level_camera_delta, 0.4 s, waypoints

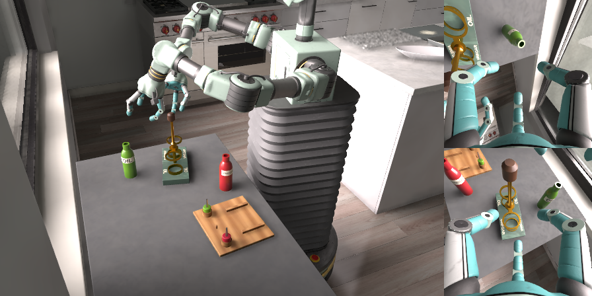R -193 675 1304, -12 67 -73, -88 27 39, 74, tips 0 -45 147, 39 23 147, -39 23 146. L -281 614 1172, -45 88 11, -65 -25 -72, 74, tips 0 46 146, 39 -23 146, -39 -23 146. Base. Camera 880, 0 55 84, 100 0 0

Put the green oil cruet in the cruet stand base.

R506475496499505488499t500500500i499500500m500500500 L454545486467559537499t500500500i500500500m500500500 B500500500
